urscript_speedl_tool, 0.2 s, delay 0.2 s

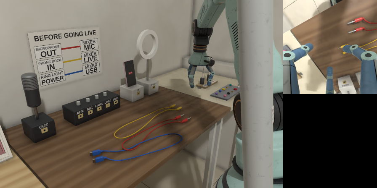R 263 351 1008, 1 100 -1, -99 1 13, 81, tips 0 -55 147, 39 23 146, -39 23 146. Base. Camera 493, 0 38 93, 100 0 0

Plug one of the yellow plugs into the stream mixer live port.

speedl(in_tool([0.001, 0.052, 0.030, 0.00, -0.01, 1.07]), a=5)
rq_move(173)
set_thumb([0.000, 0.040, -0.040])
set_index([-0.033, -0.018, -0.012])
set_middle([0.033, -0.018, -0.012])
set_base([0.000, 0.000, 0.00])
